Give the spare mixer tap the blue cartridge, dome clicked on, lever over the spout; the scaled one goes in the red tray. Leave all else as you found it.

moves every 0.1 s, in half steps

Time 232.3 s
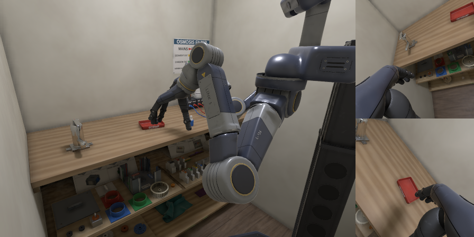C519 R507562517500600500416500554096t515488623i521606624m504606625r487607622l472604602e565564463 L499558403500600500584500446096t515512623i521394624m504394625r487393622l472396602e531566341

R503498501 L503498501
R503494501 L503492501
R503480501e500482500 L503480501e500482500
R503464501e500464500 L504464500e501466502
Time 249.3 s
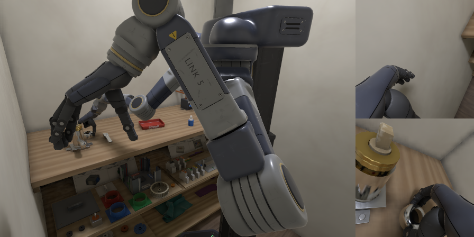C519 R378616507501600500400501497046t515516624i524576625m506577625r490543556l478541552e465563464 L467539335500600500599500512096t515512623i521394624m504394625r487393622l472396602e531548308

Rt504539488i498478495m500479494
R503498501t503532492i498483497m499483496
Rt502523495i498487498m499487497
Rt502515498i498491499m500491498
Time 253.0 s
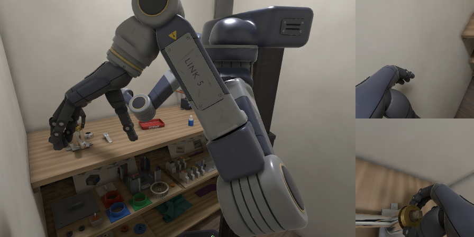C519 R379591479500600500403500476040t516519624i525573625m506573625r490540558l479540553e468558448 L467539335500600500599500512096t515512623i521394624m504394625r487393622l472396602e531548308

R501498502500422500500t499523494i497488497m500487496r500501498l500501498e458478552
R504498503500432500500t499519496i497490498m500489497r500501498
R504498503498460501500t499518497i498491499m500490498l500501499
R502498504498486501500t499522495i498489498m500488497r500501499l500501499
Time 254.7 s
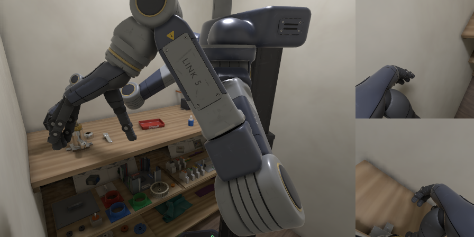C519 R366591469500600500417500444058t509514624i524587625m506587626r490542560l479539555e456548459 L466539335500600500599500512096t515512623i521394624m504394625r487393622l472396602e531548308

R567498484500506500500t510491501r500498504
R563502528499508498500t508487500r500499505l500501503 L505498502
R536506562499508498500t502485499l500500504
R497504570499506498500t497489499l500500502
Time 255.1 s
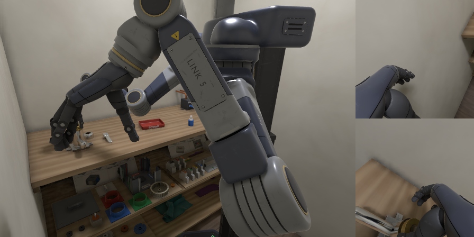C519 R376591475500600500414500448071t522501624i524588625m506587626r490540565l478539559e462554454 L467539335500600500599500512096t515512623i521394624m504394625r487393622l472396602e531548308

R459504554499506498500t494495499r500500501l500500501
R443502517500506500500t494500500l501500501
R446498477500506500500t495504500
R472496449500504500500t498506500
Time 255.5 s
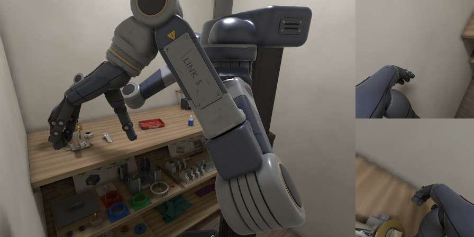C519 R364591478501600500412501452074t509498623i524588625m506587626r490540566l479539560e455548462 L466539336500600500599500512096t515512623i521394624m504394625r487393622l472396602e531548308

R508496434501504502500t503507500
R539498445500506500500t508506501e534526445
R564500472499508498500t516500502e542534448
R568504513499508498500t517489502e534534470
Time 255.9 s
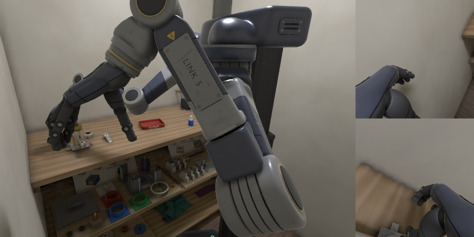C519 R371590468500600500411500455053t517519624i524588625m506587626r490540566l479539560e461552453 L466539334500600500599500512096t515512623i521394624m504394625r487393622l472396602e531548308

R548508556499508498500t510482501
R508506573500508500500t501483500
R467504565500506500500t496488499
R444502530500506500500t492496500
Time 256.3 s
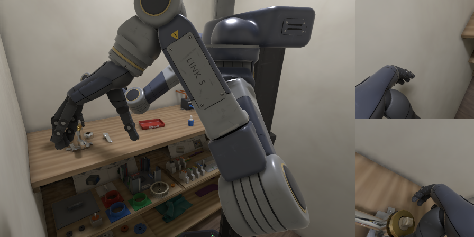C519 R371591481500600500408500460078t524495623i524588625m506587626r490540566l479539560e460553457 L467539336500600500599500512096t515512623i521394624m504394625r487393622l472396602e531547308

R440500485500506500500t494503500
R462498450500506500500t494507501
R500496432498506501500t500509501
R535498438498506501500t506508501
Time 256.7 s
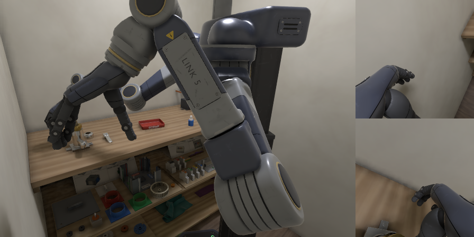C519 R364591474500600500407500463063t500509623i524588625m506587626r490540566l479539560e457549458 L466539336500600500599500512096t515512623i521394624m504394625r487393622l472396602e531548308

R564500463500506500500t515502501e544534447
R573504504499508498500t517491501
R554508550499508498500t510483501
R514506572500508500500t501484500
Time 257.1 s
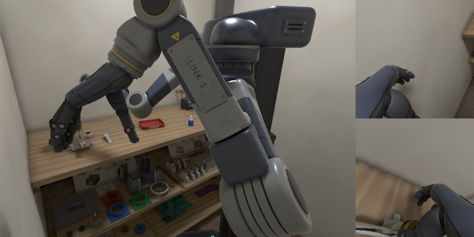C519 R375590475500600500406500467066t526507624i524588625m506587626r490540566l479539560e464556450 L467539334500600501599500512096t515512623i521394624m504394625r487393622l472396602e531548308

R473506567500508500500t496488500
R448504537500506500500t492496500
R438500495500504500500t494504500
R456498456500506500500t495508500
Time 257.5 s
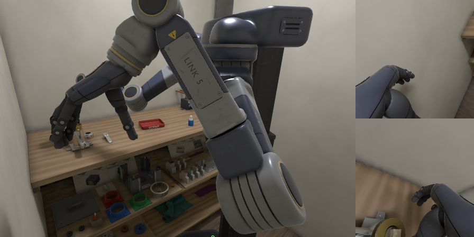C519 R364591481501600500404501472075t512497623i524588625m506587626r490540566l479539560e458551459 L466539336500600500599500512096t515512623i521394624m504394625r487393622l472396602e531548308

R491496432t501509500
R529496436498506501500t505507501e530516450
R561498458498508501500t514502502
R572502498499508498500t515490502
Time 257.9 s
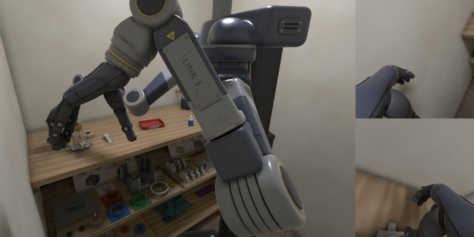C519 R370591470500600500403500474057t518516624i524588625m506587626r490540566l479539560e462553450 L466539334500600500599500512096t515512623i521394624m504394625r487393622l472396602e531548308

R557506546501508497500t507484501
R539500559500508500500t500489499
R531498540500506500500t496495499
R525498513499504498500t496500500
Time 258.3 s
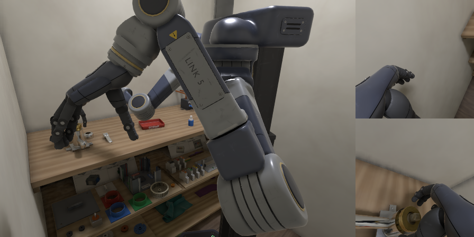C519 R378590480500600500402500480071t520502624i524588625m506587626r490540566l479539560e466558450 L466539336500600500599500512096t515512623i521394624m504394625r487393622l472396602e531547308

Rt495503500
Rt496504500
hold
Rt499502500
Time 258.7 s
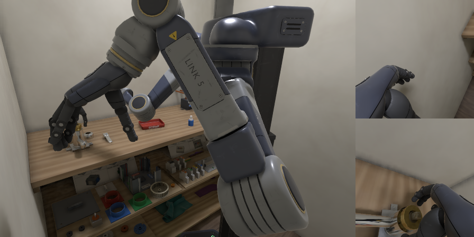C519 R379590479500600500402500480067t515506624i524588625m506587626r490540566l479539560e467559449 L467539335500600500599500512096t515512623i521394624m504394625r487393622l472396602e531548308

Rt500509500i499491500m500492499
Rt500514500i499487500m500488499
Rt500513500i500488500m500488500
Rt500510500m500490500
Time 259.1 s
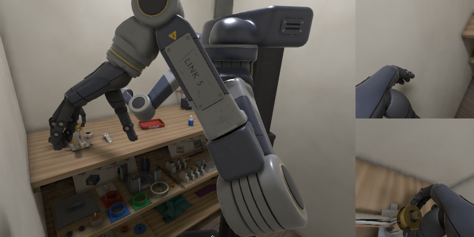C519 R379590479500600500402500480044t515517624i524576625m506576625r490540566l479539560e467558449 L466539335500600500599500512096t515512623i521394624m504394625r487393622l472396602e531548308

Rt500509499i500496499m500497499r500500499l500500499
Rt502526493i498487497m500490496r500500497l500500497
Rt504543484i497479495m500482493
Rt505544482i498478494m500480493r500500497l501500497
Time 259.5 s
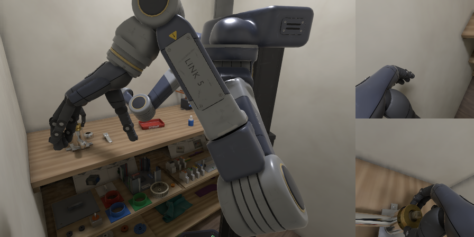C519 R379590479500600500402500480040t515520624i524575625m506574624r490540563l479539557e467559449 L467539335500600500599500512096t515512623i521394624m504394625r487393622l472396602e531548308

R501498502500490500500t505546481i498474493m499477492r500500497l501501498
R501498502500472500500l501501498
R499498503500458500500r500500497l500500498
R499498503498454501500t504542483i496478494m501480493l500500498e472482529
